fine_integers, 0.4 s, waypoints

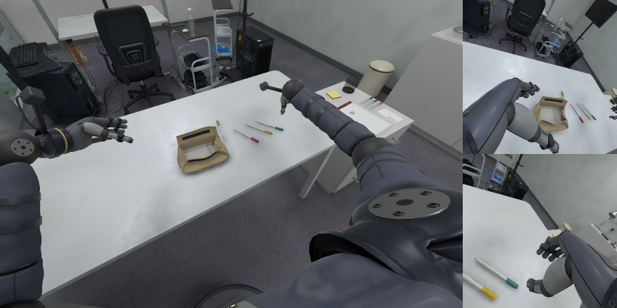R 631 -592 147, 18 -15 -97, 63 -74 22, 50, tips 15 14 125, 21 79 125, 4 80 125, -13 79 122, -28 81 109. L 615 20 295, -8 -87 -48, -97 -4 24, 96, tips 15 12 123, 21 -106 124, 4 -106 125, -13 -107 122, -28 -104 102. Camera 117 -38 677, 56 -32 -76, -49 -87 0
63120,-59198,14733,27559,10163,1691,5025,1514,1426,12457,2074,7930,12529,399,7971,12495,-1252,7937,12165,-2800,8137,10938,61511,2045,29550,16580,-13803,7193,9600,1502,1195,12310,2112,-10563,12425,397,-10616,12531,-1257,-10692,12153,-2815,-10435,10223

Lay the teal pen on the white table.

done
